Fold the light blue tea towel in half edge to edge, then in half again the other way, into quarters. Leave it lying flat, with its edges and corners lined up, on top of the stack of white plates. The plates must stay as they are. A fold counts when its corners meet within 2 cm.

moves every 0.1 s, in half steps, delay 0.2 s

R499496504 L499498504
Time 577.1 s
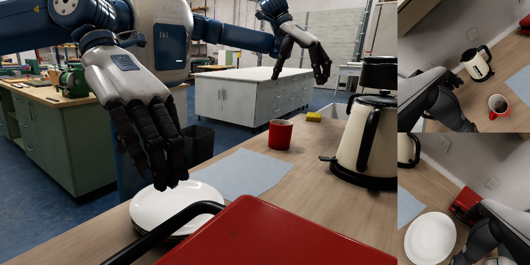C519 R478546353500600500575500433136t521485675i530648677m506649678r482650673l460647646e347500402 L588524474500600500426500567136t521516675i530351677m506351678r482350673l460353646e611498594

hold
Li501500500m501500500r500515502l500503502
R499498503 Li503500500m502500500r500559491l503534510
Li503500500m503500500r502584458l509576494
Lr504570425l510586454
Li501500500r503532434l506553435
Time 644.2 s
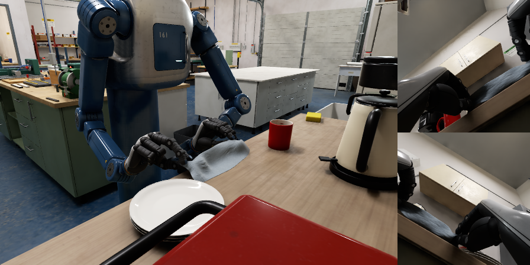C519 R490576412582509444507400495000t523552678i535570678m512571678r485561579l469560572e373580532 L531577455573502432499600501000t529440677i533418677m511432677r486439580l469441573e556575580

L501498502
hold
hold
L501498502
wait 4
Lt496468486i498513496
L499496503t495485492i500502498m498500497r500501502l501501502
L499492503t493515499i501484501m500478501r500502505l501503508
L499492503t493527501i502477501m500461502r500503511l501502507
L499492503t492540501i500476501m499466502r500502507l500501505
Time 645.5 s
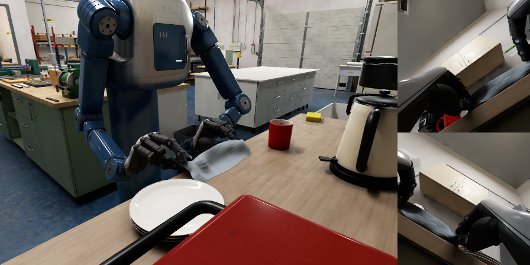C519 R490576412582509444507400495000t523552678i535570678m512571678r485561579l469560572e373580532 L531577455573502432499600501000t528439675i533415677m510428675r486440582l470443575e556574581

L494492506t497527500i500486500m498478499l500500502
L481494519503500501500t498526500m499492499r500500503l500500502
L469496532503500503500t498524501m500497500l500500502
L467494534506500504500t499522501r500500503l501500502
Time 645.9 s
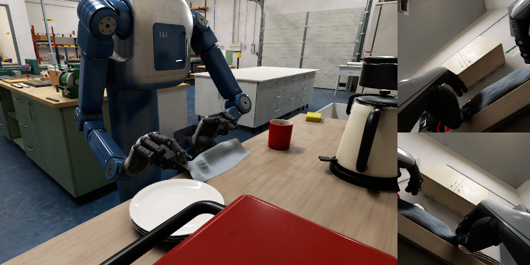C519 R490576412582509444507400495000t523552678i535570678m512571678r485561579l469560572e373580532 L529574456573502432498600502053t522465675i534391678m509391677r486442590l469444581e556574581

L472490529509500508500t499519500r500500502l501500502
L484480516513500513500t500505500
L496472506517500518500t501493500l500501502e506498513
L503468501520500523500t501490501e510496509
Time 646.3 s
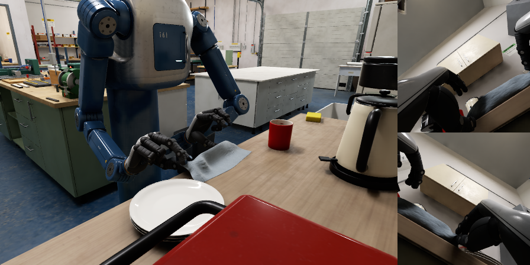C519 R490576412582509444507400495000t523552678i535570678m512571678r485561579l469560572e373580532 L524572462572514433490599510074t520486676i534391678m509391678r486442593l470444584e554576586

L504466499522500526500t501492500e504498507
L504468499524500526500t500496500e498500507
L504472499524500526500t500498500e496502501
L506476498524500526500e496502495
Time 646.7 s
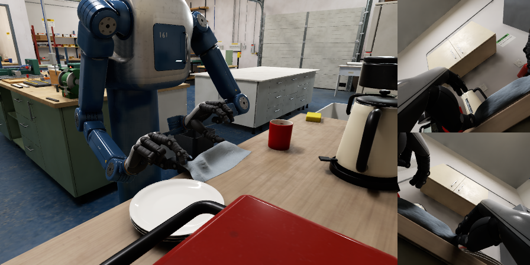C519 R490576412582509444507400495000t523552678i535570678m512571678r485561579l469560572e373580532 L524567461567539437472592527065t522477676i534391678m509391678r486442593l469445585e555576588

L507478496524500526500e494502489
L510480492524500526500e494502483
L513482489524500526500e494500477
L516484486526500525500e496500470
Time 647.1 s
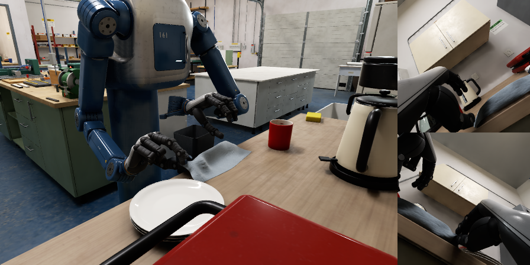C519 R490576412582509444507400495000t523552678i535570678m512571678r485561579l469560572e373580532 L526565460557562446455579543064t522476676i534391678m509391678r486442593l469445585e554576586

L519484483526498525500e496498463
L523486481524498526500e498496458
L524488479524500526500e499494454
L526490476524500526500e498494452
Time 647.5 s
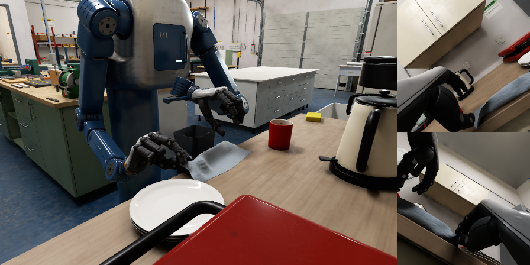C519 R490576412582509444507400495000t523552678i535570678m512571678r485561579l469560572e373580532 L529563457545578458443562554064t522476676i534391678m509391678r486442593l469445585e554576579

L526490476523500524500e498492450
L516492486514500516500e500494468
hold
hold
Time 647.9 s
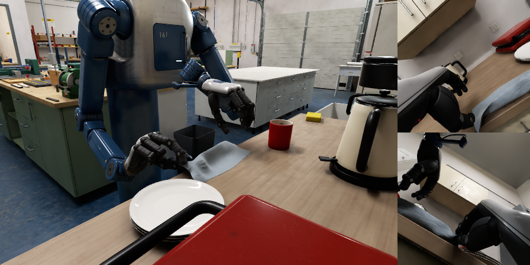C519 R490576412582509444508400495000t523552678i535570678m512571678r485561579l469560572e373580532 L533563453530591471434542563064t522476676i534391678m509391678r486442593l469445585e553575570

L499498504
hold
hold
hold
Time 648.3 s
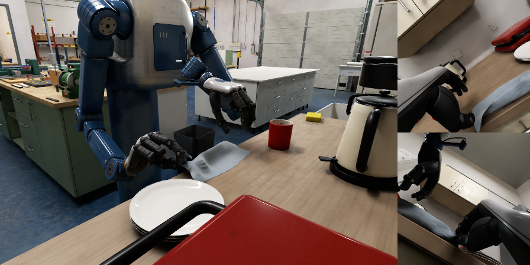C519 R490576412582509444507400495000t523552678i535570678m512571678r485561579l469560572e373580532 L533563453531591471434542562064t522476676i534391678m509391678r486442593l469445585e554575570

L501500502
hold
hold
hold
R499496503499500498500t502534487i495487495m496488493r500500501l501499501e496500493 L497496492503502501500t500497500i500503500m500503500
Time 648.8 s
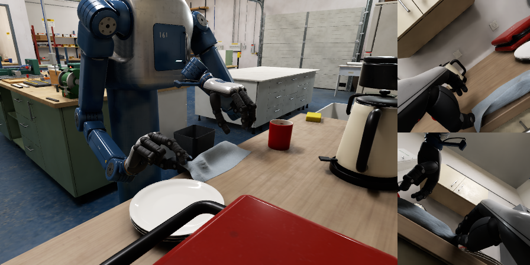C519 R490576412582509444507400495000t523552678i535570678m512571678r485561579l469560572e373580532 L533563453531591471434543562064t522476676i534391678m509391678r486442593l469445585e554575570

R499494503t500516493i499505500m497502497r500497504l502497503e492500490 L494494483503506503500t500494500i500507500m500506500
R499494503497500499500t499494498i499518500m499517500r500499507l501497506e490500489 L492494475503510503500t500490500i500510500m500509500
R499494504497502499500t499485499i499523500m499517500r500498508l501497511e489500491 L490496476504512505500t500489500i500511500m500511500
R498492505t499480501i499519500m499522501e489498493 L489496474504512505500t500498500i500501500m500501500
Rt499489501i499510500m499512501r500500503e489496493 L488496472506512504500t500489498i499506499m500505499r500500497l501499497
